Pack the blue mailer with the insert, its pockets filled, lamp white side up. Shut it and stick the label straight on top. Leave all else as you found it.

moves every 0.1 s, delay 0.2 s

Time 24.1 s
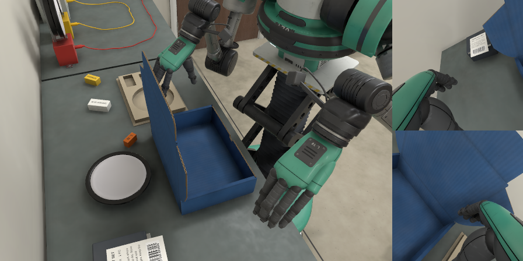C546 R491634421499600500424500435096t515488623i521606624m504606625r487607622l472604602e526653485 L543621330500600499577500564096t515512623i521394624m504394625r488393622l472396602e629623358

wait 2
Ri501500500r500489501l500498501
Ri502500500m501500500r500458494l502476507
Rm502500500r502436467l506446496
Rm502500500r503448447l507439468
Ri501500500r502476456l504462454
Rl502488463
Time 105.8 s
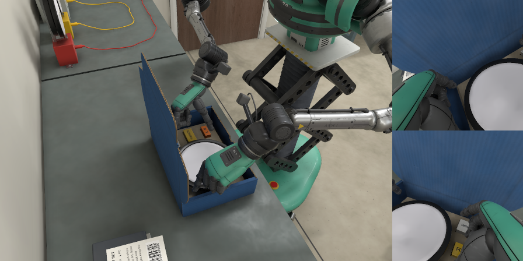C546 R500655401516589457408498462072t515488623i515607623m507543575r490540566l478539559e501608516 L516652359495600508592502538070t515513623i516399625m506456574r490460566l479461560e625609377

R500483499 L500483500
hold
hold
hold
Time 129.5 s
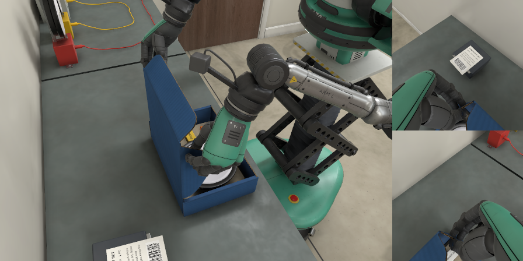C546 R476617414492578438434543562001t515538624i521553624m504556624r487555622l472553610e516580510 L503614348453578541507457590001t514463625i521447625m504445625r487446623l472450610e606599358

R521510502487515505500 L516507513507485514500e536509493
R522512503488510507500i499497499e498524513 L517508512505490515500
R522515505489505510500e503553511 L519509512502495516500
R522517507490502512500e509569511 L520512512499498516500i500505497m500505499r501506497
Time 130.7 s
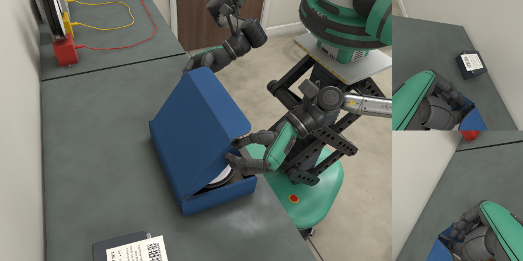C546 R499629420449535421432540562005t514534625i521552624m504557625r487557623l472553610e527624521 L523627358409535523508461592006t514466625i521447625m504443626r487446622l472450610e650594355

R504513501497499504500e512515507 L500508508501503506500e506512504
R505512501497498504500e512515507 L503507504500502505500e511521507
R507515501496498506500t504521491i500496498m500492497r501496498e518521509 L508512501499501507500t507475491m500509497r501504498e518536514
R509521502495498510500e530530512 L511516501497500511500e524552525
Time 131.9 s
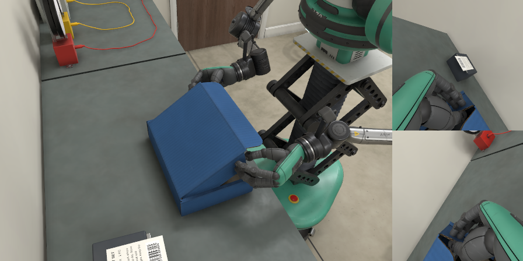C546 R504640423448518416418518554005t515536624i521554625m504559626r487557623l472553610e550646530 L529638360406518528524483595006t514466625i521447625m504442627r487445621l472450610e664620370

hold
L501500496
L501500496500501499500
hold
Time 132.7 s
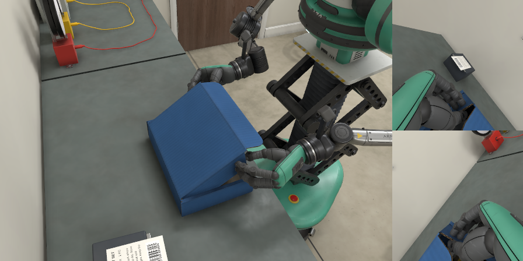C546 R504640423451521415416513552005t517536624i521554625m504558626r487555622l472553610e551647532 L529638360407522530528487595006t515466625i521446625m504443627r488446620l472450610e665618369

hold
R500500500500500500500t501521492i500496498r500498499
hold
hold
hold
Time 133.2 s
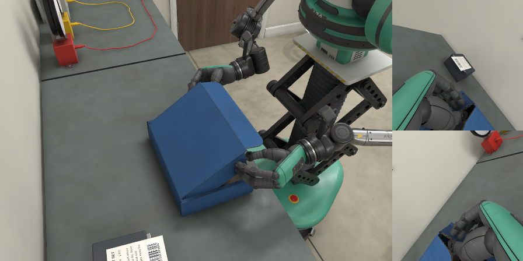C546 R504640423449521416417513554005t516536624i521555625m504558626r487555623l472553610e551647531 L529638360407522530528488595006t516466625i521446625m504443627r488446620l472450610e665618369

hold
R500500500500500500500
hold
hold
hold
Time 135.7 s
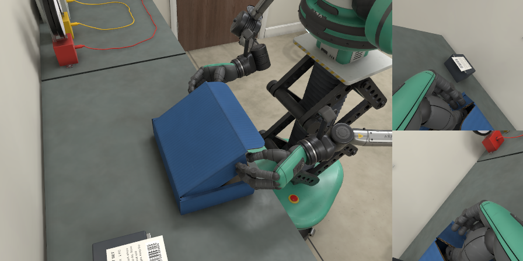C546 R507640426454523414414513550028t515523625i521566626m504567626r487567621l472569610e552647534 L529638360407522530528487595004t516464625i521445626m503443626r487446621l472450610e665618369

R506479533524496504500t500505499i500504500e483484521 L501500496t503476491r500501500
R503471515529491503500t500503500e476483500
R503465499531487501500e470483481 Lt502480492i499506498m501509496r501503499
R506465483529483499500e468482466
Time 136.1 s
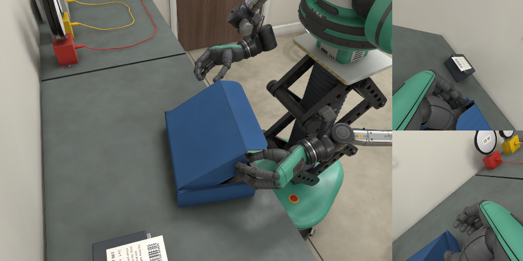C546 R512635439456542421412497547042t515517624i521574626m504574626r487574621l472576610e549643545 L529638360407522530528488595001t517461624i521445626m503443626r487445621l472450610e665618369

R509471472527480499500
R511477463525478501500
R512482458524476502500
R513485453523475503500e481473453
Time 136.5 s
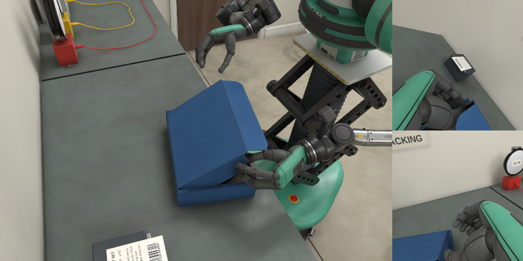C546 R516623432474572435403483520040t515519624i521574626m504575626r487575621l472576610e537636533 L529638360407522530528487595001t517461624i521445626m503443626r488445621l472450610e665618369

R514488450521474504500e484470453
R516490447520474506500
R518493445519475509500 Lt501480492
R520496443517478511500
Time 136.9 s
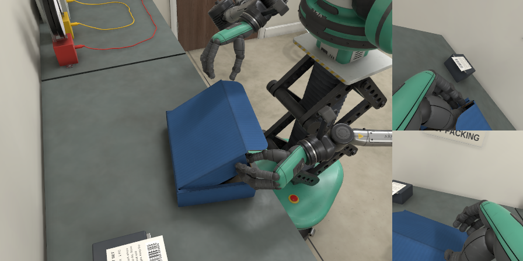C546 R522618414490589456405479479040t515519624i521574626m504575626r487575621l472576610e529625514 L529638360407522530528487595001t517461624i521445626m504443626r488445621l472450610e665618369

R522500443514480512500e506468455
R523505444510484512500e505462461
R521510447507487512500e505457465
R515517458504491509500e505464474
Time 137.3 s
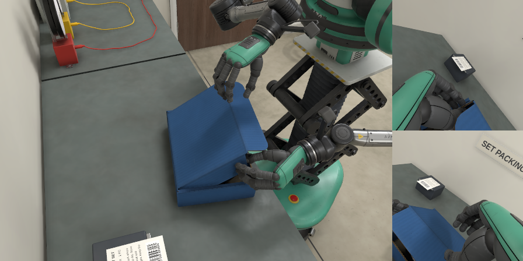C546 R529617391486596476420475446040t515519624i521574626m504575626r487575621l472576610e529613494 L529638359407522530528487595001t516461624i521445626m503443626r488445621l472450610e665618369

R508523472501495506500e503474485 Lt500483493
R502525485498498504500e500484495 Lt500492497i500502499m500504498r500501499
R498524494497499503500e498491500 Lt500501500i500499500m500499500r500499500
R497516499e497495502 Ll500499500
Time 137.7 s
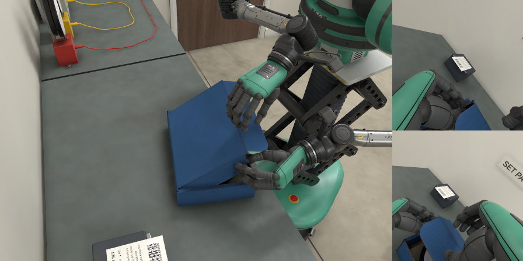C546 R534625376477595480430469436040t515519624i521574626m504575626r487575621l472576610e531598482 L529638359407522530528487595001t516461624i521445626m503443626r488445621l472450610e665618369

R496512500499500501500 Lt501502500i500498500m500498500r500498500l500498500
L504494504t502502500i500498500m500497500r500498500l500496500
Rt501502501 L511492508500499499500t502504500i500496500m500496500r500496500l500495500e513500508
L523490506499501499500t503511500i500490500m500492500r500491500l499487500e524496515
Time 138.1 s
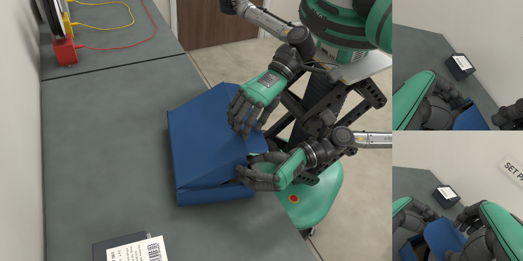C546 R535628376475594477431467436042t514517624i521574626m504575626r487575621l472576610e530594482 L530639359407522531528487595005t514462624i521444626m503442626r488443621l472448610e665619370

Rt504504501 L534492499498506499500t503508500i500496500m500499499r500497500l500491500e533484516
Rt505504500 L535495486495515501500t504512501i500497500m500498499r500497500e529465503
L527503472492525502500t504515500i500494499m501495499r500494500l501492500
Rt503502499 L514509464491531502500t501514500i500488500m501488500r500489500l500487500
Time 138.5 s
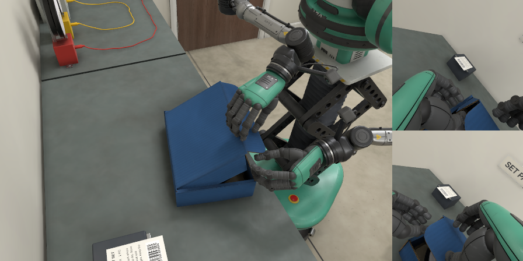C546 R534629376475594478431467436041t514519625i521574626m504575626r487575621l472576610e530594482 L540637360409522536534489593017t514468624i521437626m503437626r488437621l472437610e674617375

R498502499 L505511462490531502500t499514500i500484500m500484500r500483500l500485500
L498508472491524502500t498514500i500483500m500483500r500487501l500481500e465480470
L494503484493515501500t499516501i500482500m500482500r500484501l500481498e472481478
Rt500501500 L490501493494508500500t499516500i500482500m500483500r500482500l500483496
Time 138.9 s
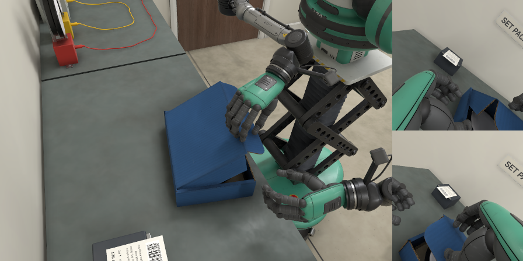C546 R533630376475594477431466436039t517520624i521574626m504575626r487575621l472576610e530595482 L546641347429526566568502573047t516485624i521423626m504423625r488423622l472423610e671603366

L490501494494506499500i500488500
Rt499501500 L490502492494505499500l500495498
Rt498500500 L490503492495505499500
L490502493495506500500
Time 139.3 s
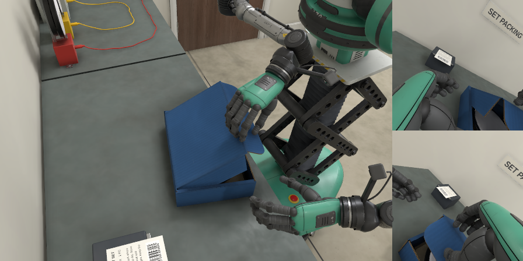C546 R533630376475594477431466436039t517520624i521574626m504575626r487575621l472576610e530595482 L543641343438532571577508563083t515502624i521404626m504404625r488404622l472403606e660597359

Rt498500500 L489502494494506500500
L481503493490507498500
Rt498499500 L469504493486509496500e468529500
L460504493482511495500e455531500
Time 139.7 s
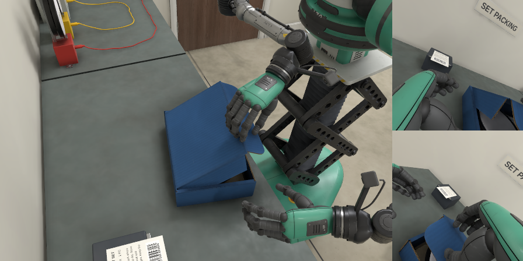C546 R533630376475594477431466436039t516520624i521574626m504575626r487575621l472576610e530595482 L539643340444539573582513556085t515503624i521403626m504404625r488403622l472403606e655601358

L456505494478514493500e445521499
Rt497499501 L455505496475516491500e438507499
L457505500473517490500
L461505503473517490500
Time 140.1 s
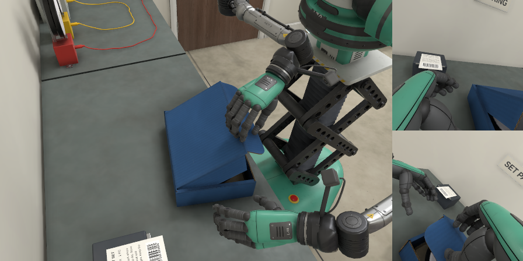C546 R533630375475594477431466436039t516520624i521574626m504575626r487575621l472576610e530595482 L524646337461561569591519536085t515503624i521403626m504404625r488403622l472403606e637612358

Rt497499500 L464506505473518490500
L466507506473518490500
Rt498498499 L469510510475519491500
L474512513478520493500
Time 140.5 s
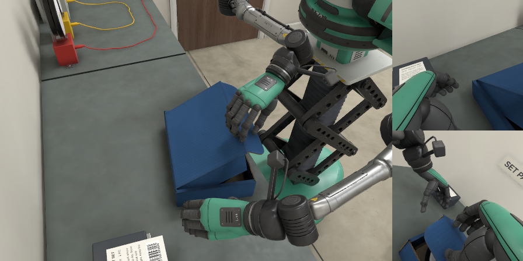C546 R533630376475594477431466436039t515520625i521574626m504575626r487575621l472576610e530595482 L509650338486587547599513506085t515503624i521403626m504404625r488403622l472403606e612609359

L482512516485516495500
L490511516492511496500
L496508511497505498500
hold
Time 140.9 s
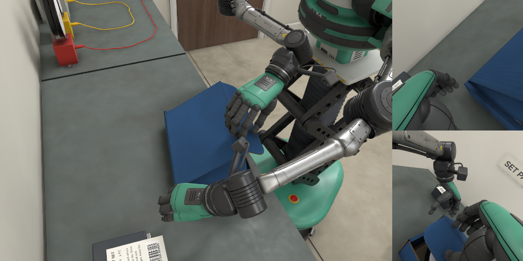C546 R533630376475594477431466436040t515519624i521574626m504575626r487575621l472576610e530595482 L500655343503597524598502480085t515503624i521403626m504404625r488403622l472403606e593604366

hold
L500499500500500500500
hold
Rt500500501 L500499501
R501501499500503500500 L499500504500502500500
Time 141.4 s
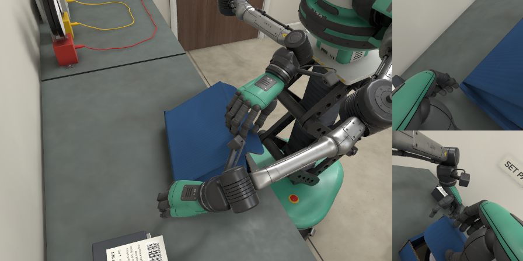C546 R533630376475594477431466436040t514519624i521574626m504575626r487575621l472576610e530595482 L499656344505597522597500476085t515503624i521403626m504404625r488403622l472403606e591604367

R502502498499505501500 L499501508500505500500
R503503497499507501500t501500500 L498501510500507500500
R504504497499507501500 L497501510500508500500
R504504497499507501500 L497501510500508500500
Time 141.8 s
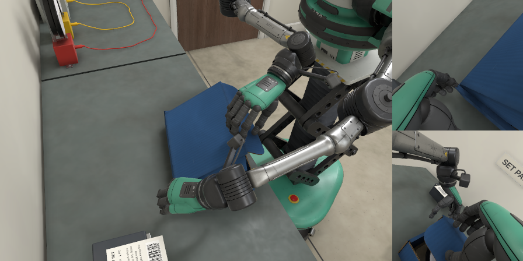C546 R534630375473594478428465440041t513519625i521574626m504575626r487575621l472576610e531595481 L499657347506597521596500472085t515503624i521403626m504404625r488403622l472403606e591604368

R504504498499507501500t502500500 L498501511500507500500
R503503498500507501500 L498501510500507500500
R504503497500506501500 L498501510501507500500
R503505498499505502500 L500500508501505500500
